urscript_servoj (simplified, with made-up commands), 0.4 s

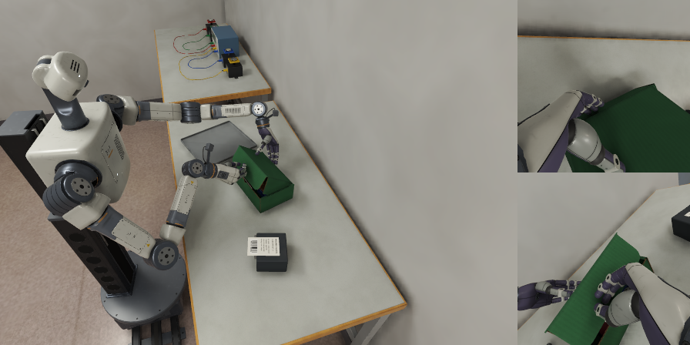R joints 33 10 -54 111 -8 -74 130, 565 88 962, 47 79 -40, 78 -58 -22, 5, tips 15 37 124, 24 57 125, 6 56 125, -10 40 66, -22 39 60. L joints 65 27 -45 49 81 -81 47, 689 175 923, -36 -75 -55, -76 -11 64, 96, tips 15 10 124, 21 -104 125, 4 -104 126, -13 -104 122, -27 -101 104. Torso joints 682. Base. Camera 538 -845 1807, 8 72 -69, 99 -11 0
right: servoj([0.5824, 0.1752, -0.9476, 1.9422, -0.1339, -1.2832, 2.2680])
right: rq_move(241)
right: set_thumb([0.015, 0.037, 0.124])
right: set_index([0.024, 0.057, 0.125])
right: set_middle([0.006, 0.056, 0.125])
right: set_ring([-0.010, 0.040, 0.066])
right: set_little([-0.022, 0.039, 0.060])
left: servoj([1.1266, 0.4659, -0.7938, 0.8627, 1.4216, -1.4102, 0.8214])
left: rq_move(0)
left: set_thumb([0.015, 0.010, 0.124])
left: set_index([0.021, -0.104, 0.125])
left: set_middle([0.004, -0.104, 0.126])
left: set_ring([-0.013, -0.104, 0.122])
left: set_little([-0.027, -0.101, 0.104])
set_torso([0.682])
set_base([0.000, 0.000, 0.0000])

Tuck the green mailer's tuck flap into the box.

right: servoj([0.5372, 0.1765, -0.9628, 1.8621, -0.2397, -1.1298, 2.3251])
right: rq_move(238)
right: set_thumb([0.015, 0.036, 0.124])
right: set_middle([0.006, 0.059, 0.126])
right: set_little([-0.021, 0.039, 0.060])
left: servoj([1.0821, 0.4985, -0.7718, 0.9303, 1.4278, -1.3587, 0.7556])
left: set_ring([-0.013, -0.105, 0.122])
left: set_little([-0.028, -0.103, 0.104])
set_base([0.000, 0.000, 0.0002])
